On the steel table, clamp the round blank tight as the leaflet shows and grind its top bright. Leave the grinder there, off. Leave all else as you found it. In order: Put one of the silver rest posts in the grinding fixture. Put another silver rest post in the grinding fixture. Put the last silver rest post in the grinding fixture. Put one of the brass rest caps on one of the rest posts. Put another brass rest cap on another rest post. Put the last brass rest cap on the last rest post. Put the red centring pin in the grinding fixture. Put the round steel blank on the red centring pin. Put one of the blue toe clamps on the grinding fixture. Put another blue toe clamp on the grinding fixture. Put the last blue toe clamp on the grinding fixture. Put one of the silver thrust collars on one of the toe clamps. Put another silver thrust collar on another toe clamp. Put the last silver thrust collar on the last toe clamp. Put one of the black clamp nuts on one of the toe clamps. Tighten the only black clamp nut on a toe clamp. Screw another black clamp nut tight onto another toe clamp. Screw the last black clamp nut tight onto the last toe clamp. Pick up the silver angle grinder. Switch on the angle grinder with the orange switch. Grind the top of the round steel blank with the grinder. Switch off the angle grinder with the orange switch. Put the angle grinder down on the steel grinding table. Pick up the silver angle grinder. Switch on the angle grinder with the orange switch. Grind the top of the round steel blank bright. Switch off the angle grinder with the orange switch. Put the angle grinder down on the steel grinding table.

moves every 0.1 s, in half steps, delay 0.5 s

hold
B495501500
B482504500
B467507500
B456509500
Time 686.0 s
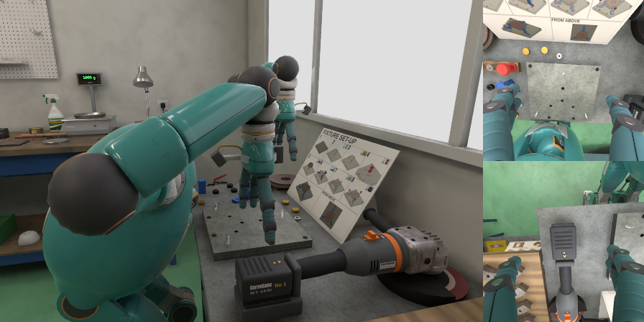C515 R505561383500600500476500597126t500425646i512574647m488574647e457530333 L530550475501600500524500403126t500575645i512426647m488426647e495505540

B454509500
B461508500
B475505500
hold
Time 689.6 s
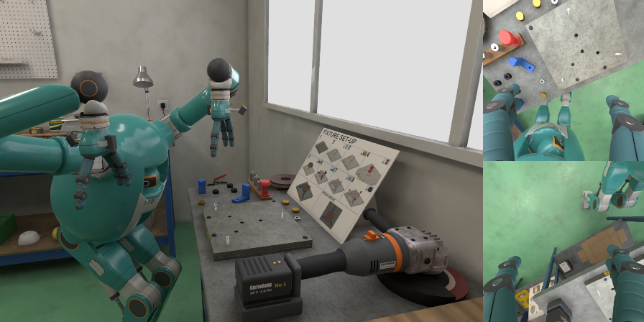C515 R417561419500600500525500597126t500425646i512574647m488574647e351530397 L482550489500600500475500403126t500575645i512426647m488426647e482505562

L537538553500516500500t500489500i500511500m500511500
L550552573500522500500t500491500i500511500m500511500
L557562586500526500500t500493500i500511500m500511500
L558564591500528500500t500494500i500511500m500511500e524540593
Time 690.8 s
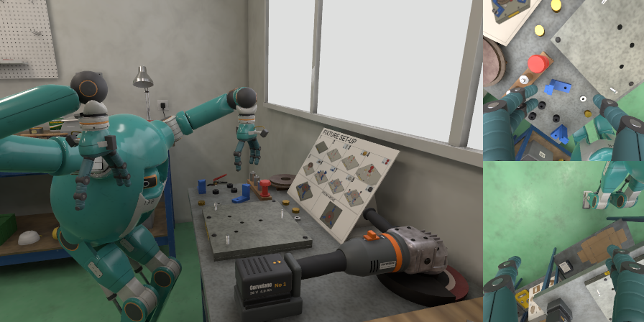C515 R417561419500600500525500597126t500425646i512574647m488574647e351530397 L505576524500600499441500419079t500552646i512456647m488456647e492522598

L508508514500504500500t500489500i500504500m500504500
L504506504t500488500
Lt500494498i500506498m500506498
Lt500497500i500500499m500501500
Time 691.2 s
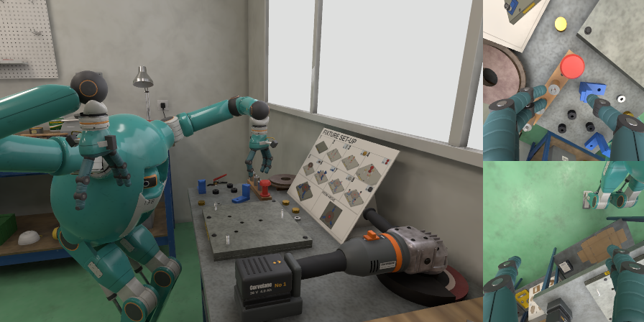C515 R417561419500600500525500597126t500425646i512574647m488574647e351530397 L514586538499600500430499429058t500543646i512468647m488468647e491529608

Lt500498500i500499500m500499500
hold
hold
hold
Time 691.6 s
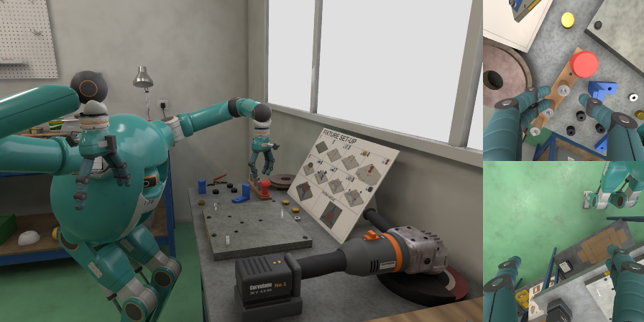C515 R417561419500600500525500597126t500425646i512574647m488574647e351530397 L516588541500600500427500431038t500530646i512474647m488474647e491530611

L499512501
L497524503e498500504
L497538503
L497544503
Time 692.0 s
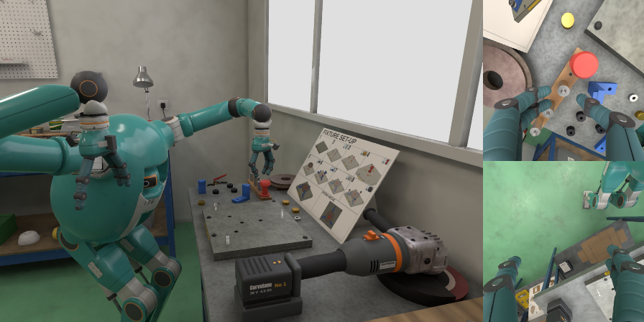C515 R417561419500600500525500597126t500425646i512574647m488574647e351530397 L516588541500600500428500431037t500528646i512474647m488474647e491530611

L499538501
L500522500
L500510500
hold
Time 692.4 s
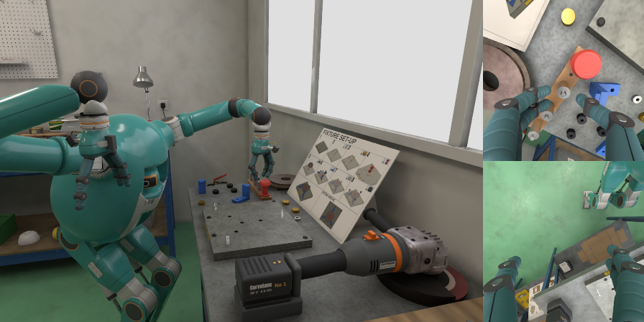C515 R417561419500600500525500597126t500425646i512574647m488574647e351530397 L516592541500600500428500431037t500528646i512474647m488474647e491531611

hold
L500500500t500495500i500504500m500504500
Li500505500m500505500
Lt500494500i500505500m500505500
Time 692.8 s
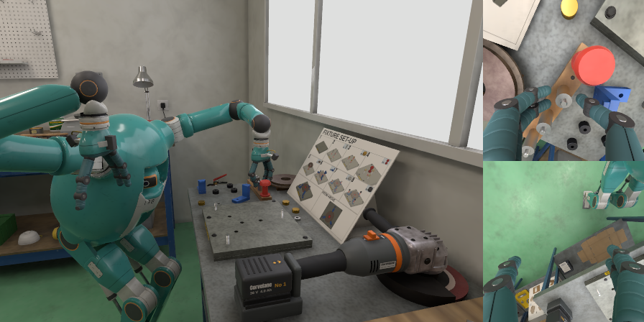C515 R417561419500600500525500597126t500425646i512574647m488574647e351530397 L516599541500600500428500431037t500528646i512474647m488474647e491534611

Lt500494500i500505500m500505500
Lt500494500i500505500m500505500
Lt500494500i500505500m500505500
Lt500500499i500505500m500505500
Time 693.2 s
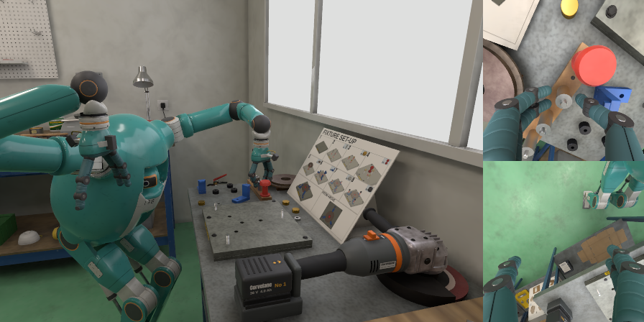C515 R417561419500600500525500597126t500425646i512574647m488574647e351530397 L516599541500600500428500431031t500524646i512476647m488476647e491534611

Lt500501500i500505500m500505500
Li500501500m500505500
Lt500495499i500503499m500503499
Lt500485494i500509496m500509496
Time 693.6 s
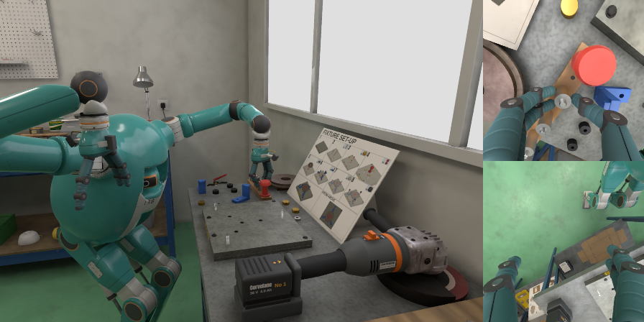C515 R417561419500600500525500597126t500425646i512574647m488574647e351530397 L516599541500600500428500431019t500518646i512482647m488482647e491534611

Lt500477489i500516493m500515493
Li500516493m500515493
L500500500t500479490i500517493m500516493
hold
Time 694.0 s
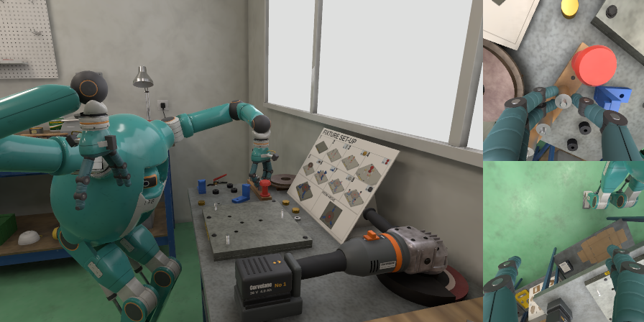C515 R417561419500600500525500597126t500425646i512574647m488574647e351530397 L516599541500600500428500431018t500520646i512484647m488485647e491534611

Lt500479490i500518493m500517493
Lt500478490
Li500518492
Lt500477489i500519492m500518492
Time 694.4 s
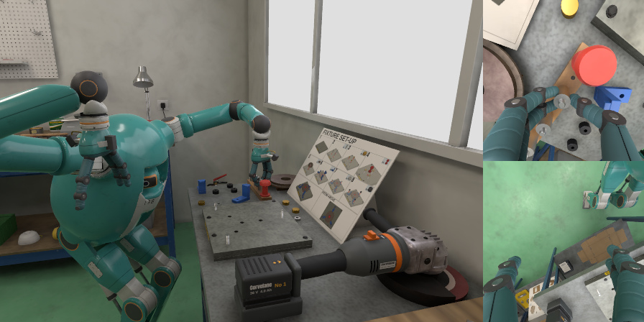C515 R417561419500600500525500597126t500425646i512574647m488574647e351530397 L516599541500600500428500431013t500516644i512485646m488486646e491534611

hold
hold
L500492500
L499482499
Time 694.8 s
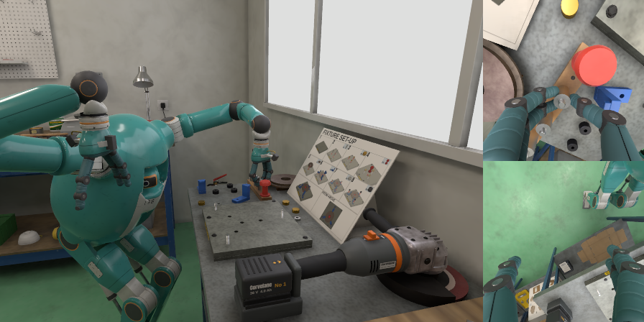C515 R417561419500600500525500597126t500425646i512574647m488574647e351530397 L516599541500600500428500431013t500516644i512485646m488486646e491534611

L492462491
L485444481
L473426465
L462418454
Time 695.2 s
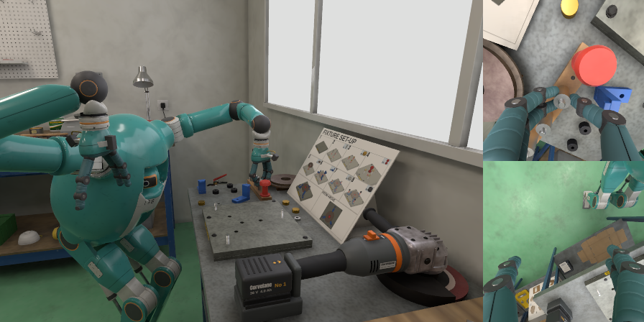C515 R417561419500600500525500597126t500425646i512574647m488574647e351530397 L516599541500600500428500431013t500516644i512485646m488486646e491534611

L459422442e501458452
L462434434e503460439
L467456418e508472424
L471478403e509484408
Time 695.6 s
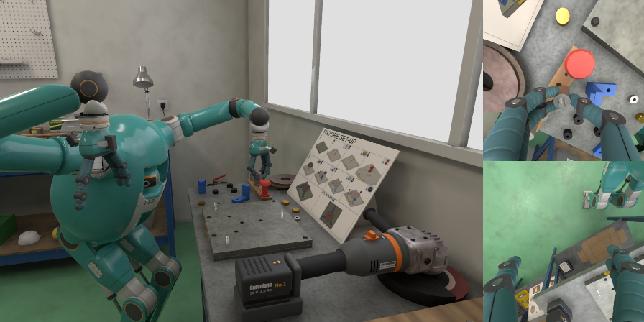C515 R417561419500600500525500597126t500425646i512574647m488574647e351530397 L512587537500600500428500431013t500516644i512485646m488486646e491529609

L476494396e507492400
L483498392e500494395
L492498389
L503500390
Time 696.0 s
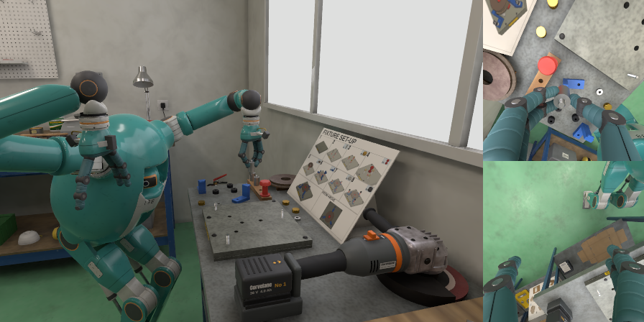C515 R417561419500600500525500597126t500425646i512574647m488574647e351530397 L505574525500600500428500431013t500516644i512485646m488486646e492523600

L511506396
L519516407
L527534427
L533550447
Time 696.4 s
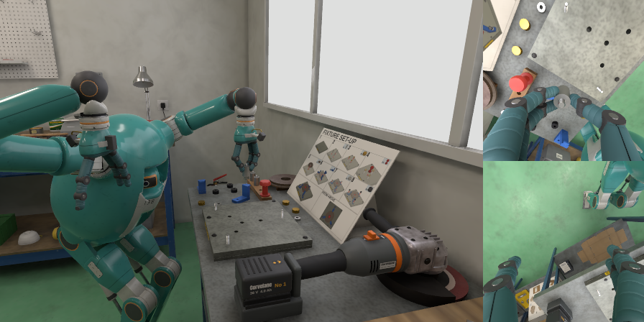C515 R417561419500600500525500597126t500425646i512574647m488574647e351530397 L501572502500600500428500431013t500516644i512485646m488486646e493520578

L536560463
L535560470
L526544478
L516524488
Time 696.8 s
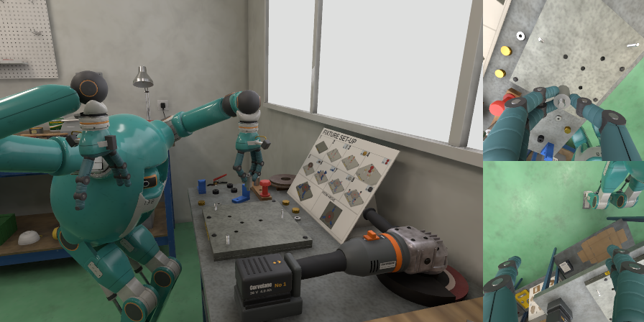C515 R417561419500600500525500597126t500425646i512574647m488574647e351530397 L503575480499600500428500431013t500516644i512485646m488486646e489523554

L509512495
L504506499
hold
L500500500
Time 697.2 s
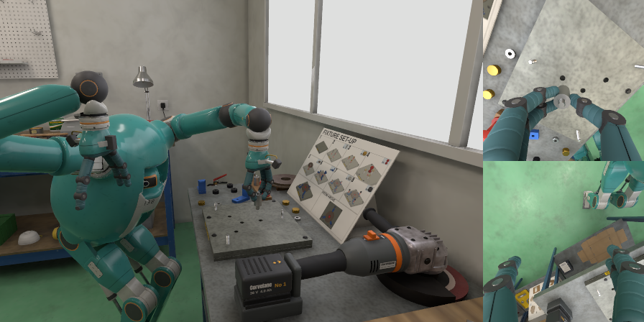C515 R417561419500600500525500597126t500425646i512574647m488574647e351530397 L511588471499600500428500431013t500516644i512485646m488486646e486533541

hold
hold
L499502501501500499500
L497506500
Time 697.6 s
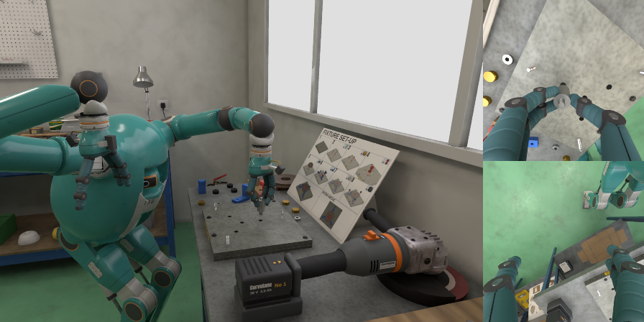C515 R417561419500600500525500597126t500425646i512574647m488574647e351530397 L512590471500600500428500431013t500516644i512485646m488486646e486534540

L497510500502500496500
L497512500503500494500
L499514499
L499518499501500499500
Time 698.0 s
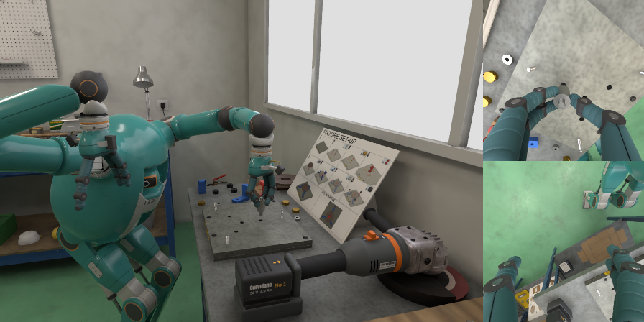C515 R417561419500600500525500597126t500425646i512574647m488574647e351530397 L512590471500600500428500431013t500516644i512485646m488486646e486534540

L500520500
L500522500
L500520500
L499518501
